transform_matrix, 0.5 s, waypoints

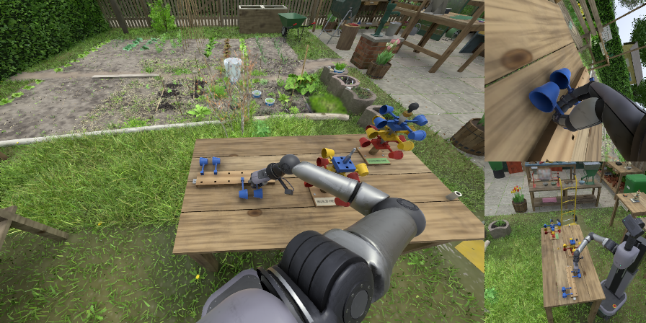R 393 -302 39, 20 -11 -97, 50 86 0, 9, tips 13 28 104, 20 49 105, 6 50 105, -8 34 56. Base. Head -33 50. Camera 114 -44 645, 54 -35 -77, -54 -84 0
matrix: -0.840 0.504 0.198 0.393 0.491 0.863 -0.115 -0.302 -0.229 0.001 -0.973 0.039; gripper: 0.009; thumb: 0.013 0.028 0.104; index: 0.020 0.049 0.105; middle: 0.006 0.050 0.105; ring: -0.008 0.034 0.056
base: 0.000 0.000 0.000
head: -0.576 0.871

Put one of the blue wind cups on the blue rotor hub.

matrix: -0.834 0.512 0.205 0.394 0.497 0.859 -0.122 -0.302 -0.239 0.000 -0.971 0.039; gripper: 0.000; thumb: 0.013 0.035 0.103; index: 0.019 0.043 0.104; middle: 0.005 0.044 0.104
head: -0.573 0.871
